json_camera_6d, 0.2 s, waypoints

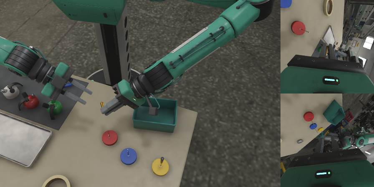R -179 10 718, 79 50 36, 51 -86 8, 26. L -113 56 727, -81 53 24, -48 -37 -80, 8. Camera 791, 0 -58 -81
{"right": {"position": [-0.179, 0.010, 0.718], "rotation": [-0.348, -0.121, 0.930, 0.511, -0.856, 0.080], "gripper": 0.026}, "left": {"position": [-0.113, 0.056, 0.727], "rotation": [0.336, 0.763, -0.553, -0.480, -0.366, -0.797], "gripper": 0.008}}

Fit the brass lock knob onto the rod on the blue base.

{"right": {"position": [-0.171, 0.014, 0.727], "rotation": [-0.002, -0.490, 0.872, 0.525, -0.742, -0.416], "gripper": 0.025}, "left": {"position": [-0.113, 0.057, 0.728], "rotation": [0.337, 0.765, -0.550, -0.485, -0.360, -0.797], "gripper": 0.008}}
